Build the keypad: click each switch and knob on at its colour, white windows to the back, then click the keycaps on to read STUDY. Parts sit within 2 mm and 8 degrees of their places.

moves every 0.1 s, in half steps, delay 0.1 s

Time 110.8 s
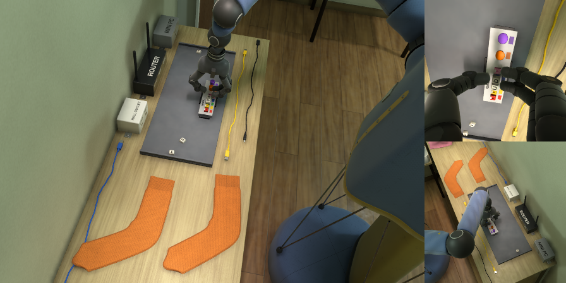C552 R521761512491600504599509491018t500479658i515519660m485520660e596623577

R488484597508510524500e564500555
R485492614506512521500e572510563
R483494623504512515500e572524563
R483496623500512507500e568554567
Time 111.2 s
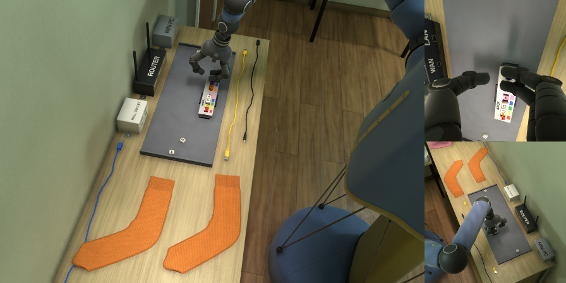C552 R517759536477597509596524484019t500479659i515519660m485520660e611624589

R479498626497512500500e556552555
R480506623496512491500
R479510616494512485500
R481518602492512479500
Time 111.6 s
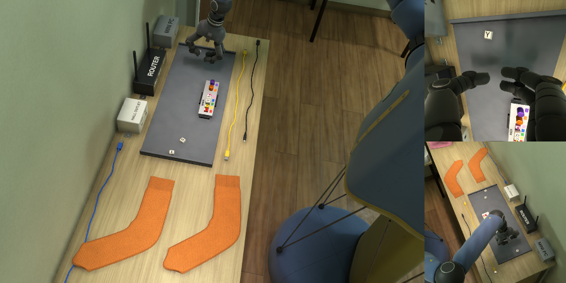C552 R513760561482598507595520476019t500479659i515519660m485520660e618631596

R485524584490510477500
R490520553494506479500
R495512524495502484500
R498500504
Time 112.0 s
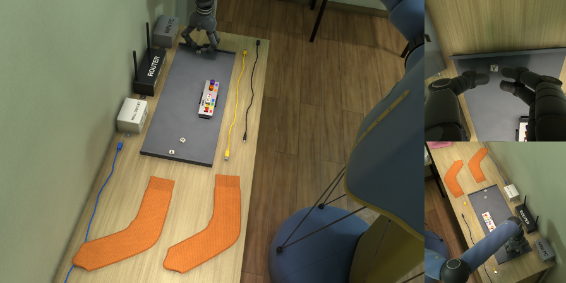C552 R510765576498600501595502469019t500479659i515519660m485520660e613636595

hold
hold
R500498497502500499500
hold
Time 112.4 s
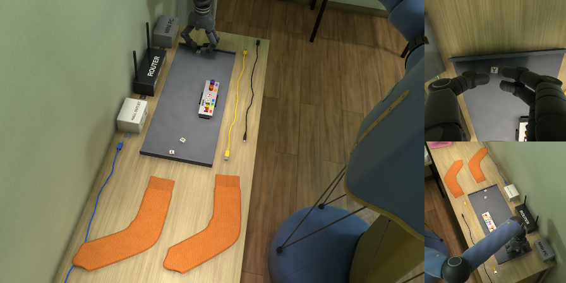C552 R510765577500600500595500469019t500479659i515519660m485520660e610636593

hold
hold
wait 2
R500502497500502500500
R498510497500504500500e493508498
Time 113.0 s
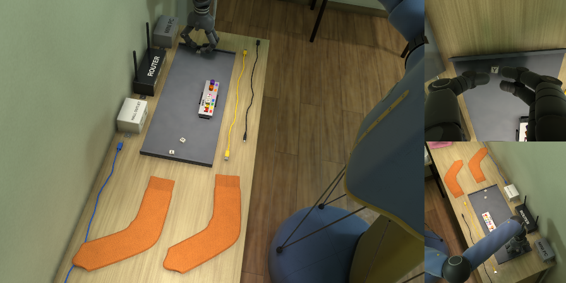C552 R510766577500600500595500469019t500479659i515519660m485520660e610637593

R498516497500504500500
R500516497t500505500i500496500m500495500
R502514499t500506500i500495500
R502508499i500495500m500495500
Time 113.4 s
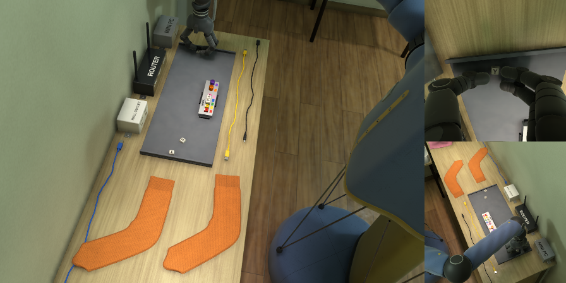C552 R510769577501600500594499467014t500481659i515518660m485518660e609638593

R500502497t500504500i500495500m500495500
R500498497t500503500i500495500m500495500
Rt500498500i500500499m500495500
Ri500500499m500494500
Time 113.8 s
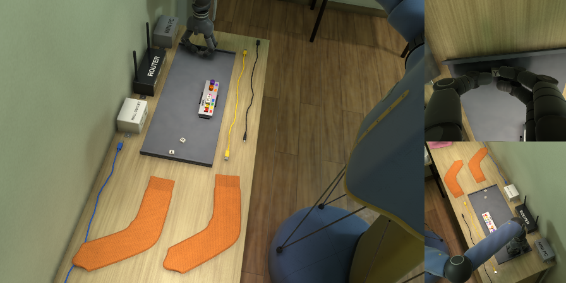C552 R510770577500600500594500467007t500484659i515515661m485512660e608639593

Rt500502498i500498498m500499499
Rt500505498i500496499m500500498
hold
hold
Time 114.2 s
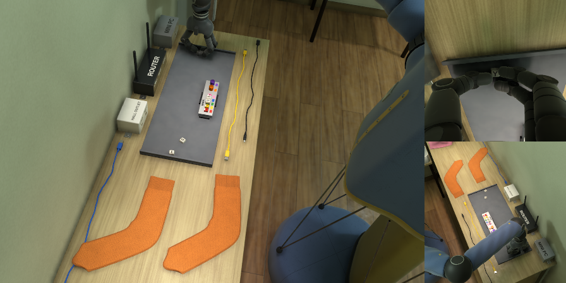C552 R510771577500600500594500467006t500484659i515515660m485509659e608639593

R502498493500498500500i500495498
R504498485500490500500
R506498465500476500500t500503498e501516504
R510498447500464500500e503522508
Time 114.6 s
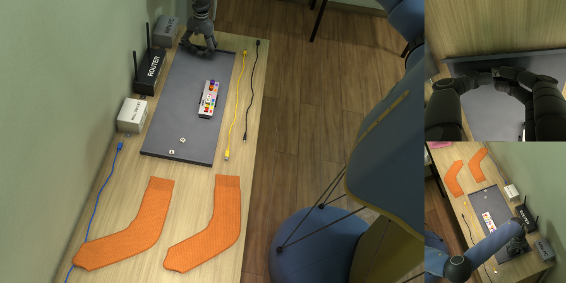C552 R510770576500600500595500470005t500484659i515515661m485509659e608638592

R512498443500458500500e493508498
R512498443500460500500
R509498458500472500500
R504498479500484500500
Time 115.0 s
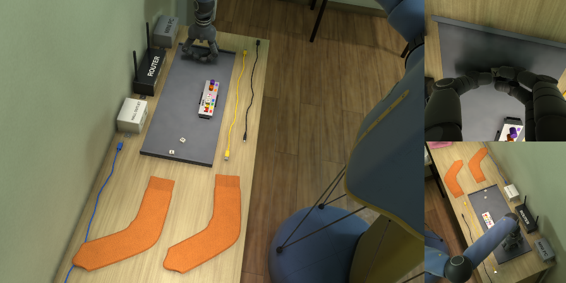C552 R513771563500600500600500501005t500484659i515515661m485509659e608639592

R501498492
hold
hold
R502498496t500502499i500498499
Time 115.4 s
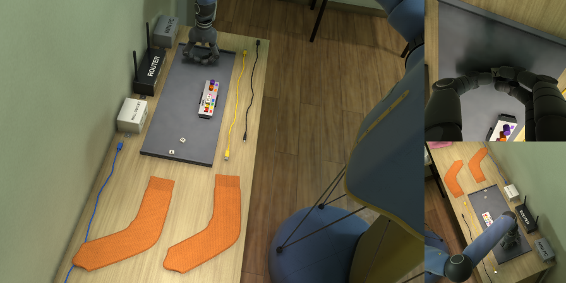C552 R513771562500600500600500506005t500484659i515515661m485509659e608638592

Rt500499500i500499500
Rt500498500i500502500m500502500
R500498497t500497500i500503500m500503500
Rt500496500i500505500m500507500
Rt500498500i500503500m500507501
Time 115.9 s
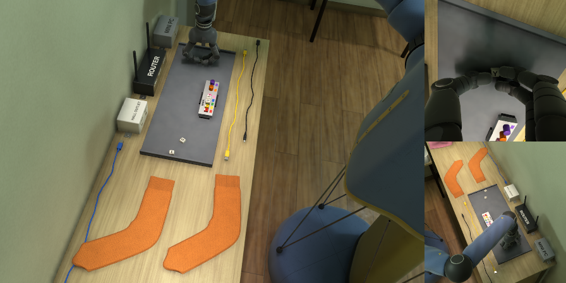C552 R513771562500600500600500506010t500482659i515517661m485511659e607639592

hold
Rm500503501
hold
R500496497
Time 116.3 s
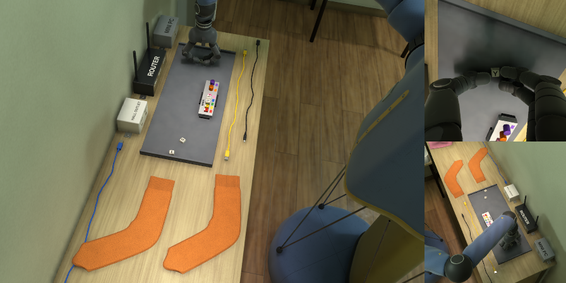C552 R513771562500600500600500506016t500480659i515519661m485518660e608639592

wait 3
R502492499500504500500t500499500i500501500m500502501
R500484500500512500500
R499476498500530500500i500501499
R499472498500548500500t500499500m500501500
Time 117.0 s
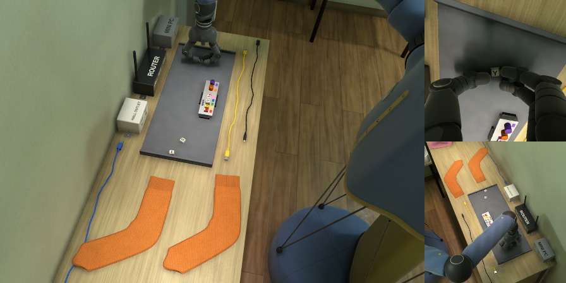C552 R513769562500600500600500502017t500480659i515519661m485519660e608638592

R497478500500566500500
R496488501500580500500e498520504
R497496500500586500500e499524506
R497496500500586500500
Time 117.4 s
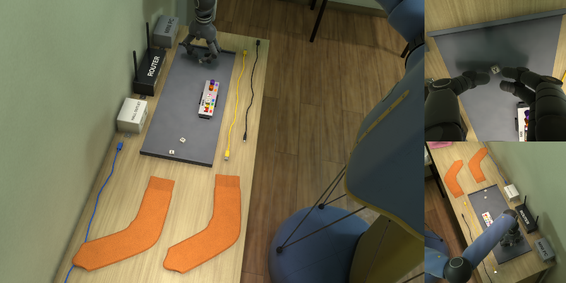C552 R512765562500600500590500456018t500479659i515520660m485520660e609640594

R498498501500586500500
R497498502500584500500e497520502
R497498500500574500500e492494493
R499494498502558499500
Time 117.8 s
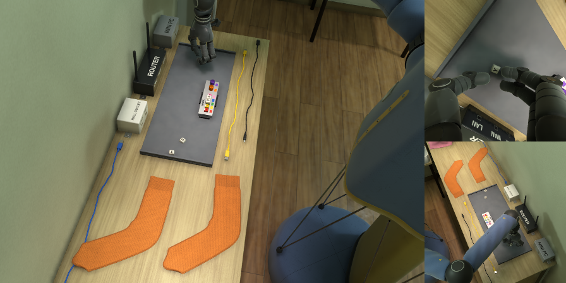C552 R511766563500600499545499411019t500479659i515520660m485520660e610645595

R499494498502536499500
R502498499500518500500e497506500
R500498497501508502500
hold
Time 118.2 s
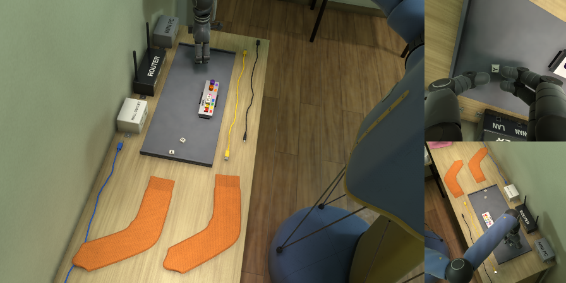C552 R511765563500600500515500401019t500479659i515520660m485520660e609643594

R500498497
hold
R502498499
hold
hold
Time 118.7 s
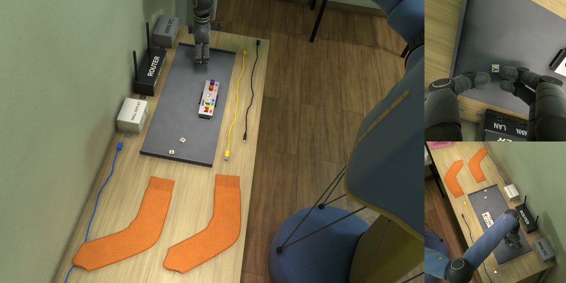C552 R511765563500600500515500401019t500479659i515520660m485520660e609644594

hold
R500502497500496500500
R502510496500494500500
R502516496500496500500
R500518497500498500500t500505500i500496500m500495500
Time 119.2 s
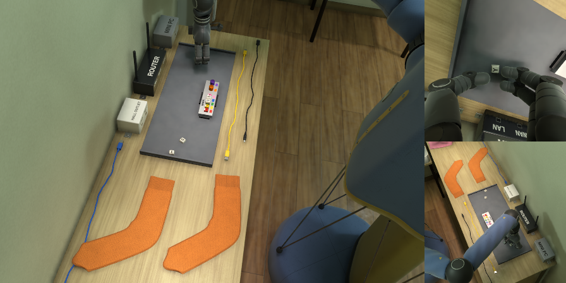C552 R511767563500600500517500402019t500479659i515520660m485520660e609644594

R502514499500498500500i500495500
R502508499t500505500m500495500
R500502497t500504500i500495500m500495500
Rt500503500i500495500m500495500
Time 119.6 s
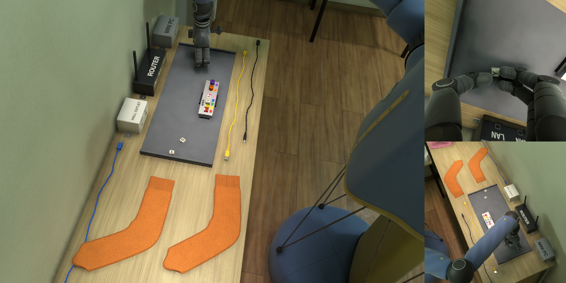C552 R511771563500600500519500402009t500484659i515515660m485515660e608646594

Rt500498500i500501500m500495500
Ri500500499m500495499
Rt500502498i500498499m500499499
Rt500505498i500496499m500499499
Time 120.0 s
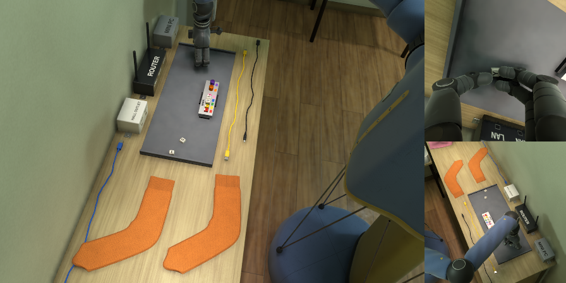C552 R511771563500600500519500402007t500483659i515515660m485509660e608647594

Rm500500499
hold
R502496496t500503498
R504490492502496506500i500495498
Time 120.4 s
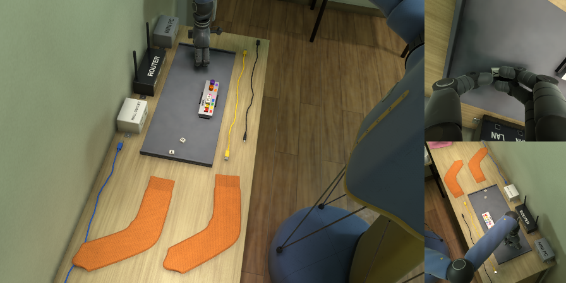C552 R511771563500600500519500402005t500484659i515515661m485509659e608646594

R505478484505490514500
R510458460509478518500
R515446434510464520500e530462510
R520452410513450518500
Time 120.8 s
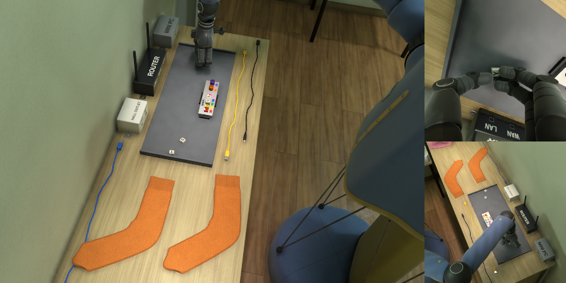C552 R512766559492600503527505404005t500485659i515515661m485509659e613644597

R522466396514440512500
R523484388514434505500
R521494389513434498500
R520500390509436488500e444478455
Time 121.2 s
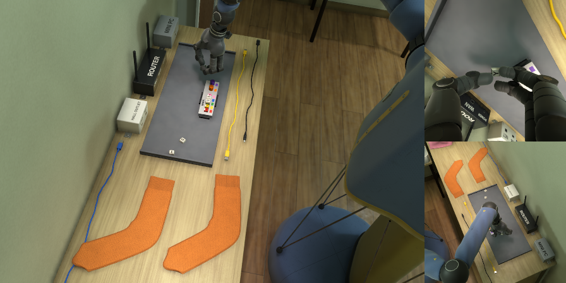C552 R517759535479598507568519429005t500485659i515515661m485509659e610635592

R518500391506438481500e435480446
R516502405502446479500e440490450
R514506425498456477500e448494454
R508506454494472479500
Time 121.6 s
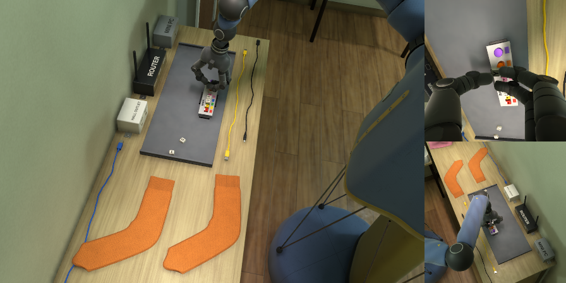C552 R520760515488599504592513462005t500485659i515515661m485509659e599631583

R503504478494486482500
R501502492
hold
Rt500503499i500494497
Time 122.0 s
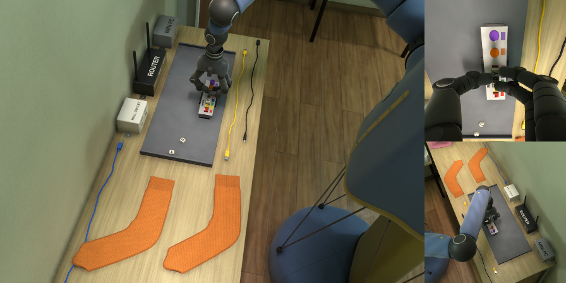C552 R522761509500600500597500475005t500485659i515515661m485509659e593631578

R502498496500500500500
R500498497
hold
hold
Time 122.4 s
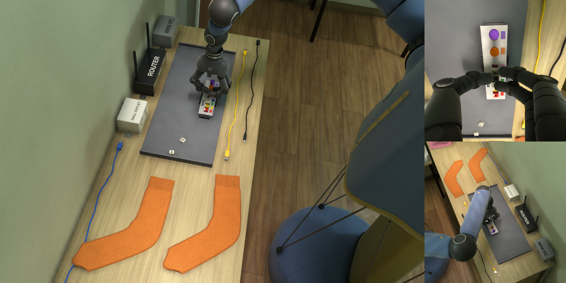C552 R522761509500600500597500476005t500484659i515515661m485509659e593631578

hold
R502502499
R500506500
R500508500
